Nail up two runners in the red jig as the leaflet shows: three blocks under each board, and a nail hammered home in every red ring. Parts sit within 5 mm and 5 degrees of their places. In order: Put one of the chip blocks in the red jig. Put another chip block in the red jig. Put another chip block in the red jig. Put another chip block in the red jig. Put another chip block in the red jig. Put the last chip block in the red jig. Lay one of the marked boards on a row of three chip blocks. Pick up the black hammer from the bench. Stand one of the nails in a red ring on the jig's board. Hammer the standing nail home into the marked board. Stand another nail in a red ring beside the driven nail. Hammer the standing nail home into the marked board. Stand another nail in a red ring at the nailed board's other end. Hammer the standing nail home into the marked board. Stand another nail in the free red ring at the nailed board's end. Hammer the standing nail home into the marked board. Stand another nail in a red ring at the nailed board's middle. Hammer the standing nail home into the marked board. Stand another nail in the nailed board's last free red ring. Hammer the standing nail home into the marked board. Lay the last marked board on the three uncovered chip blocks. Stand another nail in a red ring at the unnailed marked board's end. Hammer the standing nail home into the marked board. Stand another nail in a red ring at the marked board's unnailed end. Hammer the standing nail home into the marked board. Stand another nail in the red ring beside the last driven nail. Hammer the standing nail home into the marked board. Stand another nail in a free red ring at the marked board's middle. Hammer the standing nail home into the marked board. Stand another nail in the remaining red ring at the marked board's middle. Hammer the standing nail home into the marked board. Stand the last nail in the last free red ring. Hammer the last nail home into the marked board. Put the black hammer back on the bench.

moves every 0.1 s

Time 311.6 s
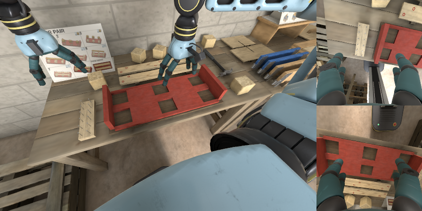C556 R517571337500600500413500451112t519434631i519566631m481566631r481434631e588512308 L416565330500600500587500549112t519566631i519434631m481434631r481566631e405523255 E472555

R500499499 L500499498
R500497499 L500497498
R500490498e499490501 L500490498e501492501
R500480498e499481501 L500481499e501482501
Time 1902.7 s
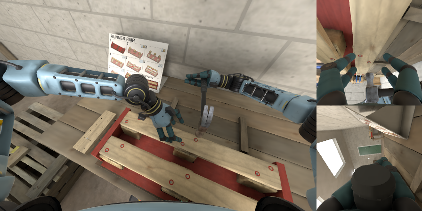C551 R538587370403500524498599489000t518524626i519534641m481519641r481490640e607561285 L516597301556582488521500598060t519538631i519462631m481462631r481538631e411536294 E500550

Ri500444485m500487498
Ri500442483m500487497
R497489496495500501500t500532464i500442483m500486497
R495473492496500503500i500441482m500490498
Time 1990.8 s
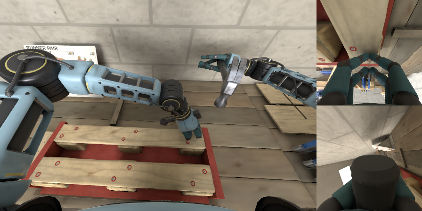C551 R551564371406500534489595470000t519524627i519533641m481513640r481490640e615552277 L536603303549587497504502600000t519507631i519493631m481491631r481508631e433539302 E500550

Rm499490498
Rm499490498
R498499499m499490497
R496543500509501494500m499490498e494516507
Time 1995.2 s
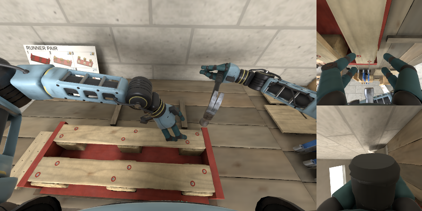C551 R555576370409501542497600492000t519523627i519533641m481510640r481490640e617556273 L519597303557582499503500600060t519539631i519463631m481463631r481538631e412539295 E500550

Rm498491498
R499498499m498491498
R500498499494500501500m498491498
Rm498491498
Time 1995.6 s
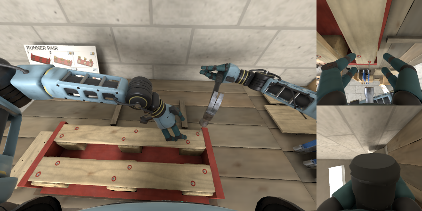C551 R555576371409501543498600492000t519523627i519533641m481510640r481490640e617556273 L519597303557582498503500600059t519538631i519463631m481463631r481538631e412539296 E500550

Rm498492498
Rm498491498
R496473495491500505500m498492498
R493435490484500512500m498492498e507480490 Le499501500
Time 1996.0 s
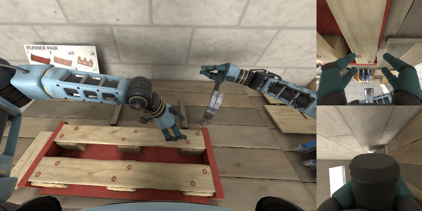C551 R555574370410501543496599491000t519523627i519533641m481511640r481490640e617555273 L519597303557582498503500600059t519538631i519463631m481463631r481538631e412539295 E500550

R491464494495500508500m498491498e502491498
R490550505518502494500m498490498e487525518
R491610513531503484500m498492498e475549530
R495593512525503486500m498496499e478543524
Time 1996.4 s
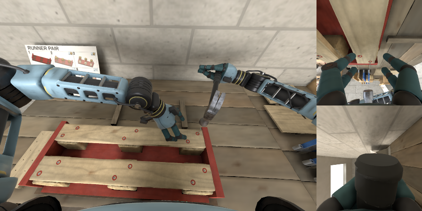C551 R552580372410496543498600505000t519523627i519533641m481507639r481490640e615560277 L519597304557582499503499600059t519538631i519463631m481463631r481538631e413539297 E500550

R499514502502501498500m498496499e497506503
R503421487475499511500m499501500e518464484
R504391482466498516500m499502501e522452478
R500471492489499505500m499498500e504487498
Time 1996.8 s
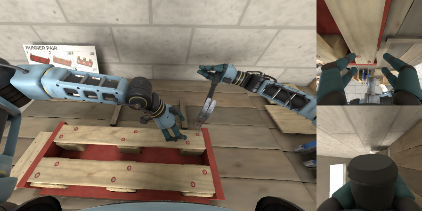C551 R552575371410496543495600500000t519523627i519532641m481514640r481490640e618555272 L519597303557582498503500600059t519538631i519463631m481463631r481538631e412539295 E500550

R495574507518502489500m499496499e481532523
R495602514526502485500e475546528
R497554508514502492500m500501500e487525513
R501455494486500506500m500501500e511479491
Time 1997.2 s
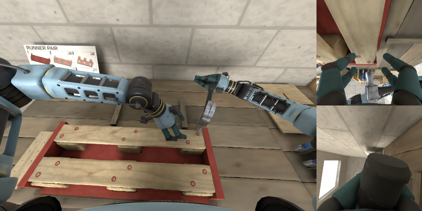C551 R552591373410496543501599512000t519523627i519533641m481509639r481489640e612564277 L519598303557582498503500600059t519538631i519463631m481463631r481538631e412539295 E500550

R504384481466498516500e524450475 Le500501500
R502429487480499510500e514470485
R497538502510501494500m500494500e489518512
R495603513527502485500m500496500e475545527
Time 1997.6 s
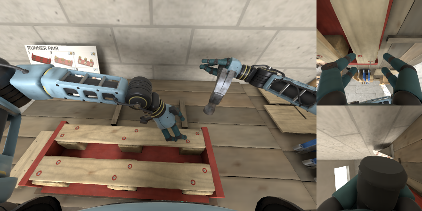C551 R553571371410496544494600495000t519523627i519533641m481513640r481490640e618556275 L519597304557582499503499600059t519538631i519463631m481462631r481538631e413539297 E500550

R496582512522502488500m500497500e479537522
R500493500497501501500e502496500
R503403485471498514500m500499500e522457478
R503398483471498514500m500501500e521458477
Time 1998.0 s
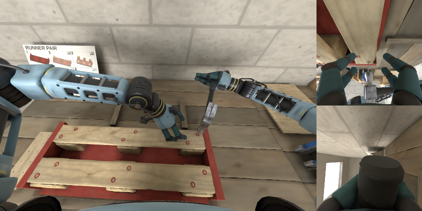C551 R552580371410497543496600500000t519523627i519532641m481514640r481490640e615559275 L519597303557582498503500600059t519538631i519463631m481462631r481538631e412539295 E500550

R498492496499501500500m500499500e500499501
R495585510523503487500i500457491m500493499e478539525
R495597514526503486500i500454490m500495499e476543525
R498535505509502495500i500451489m500497499e492516508
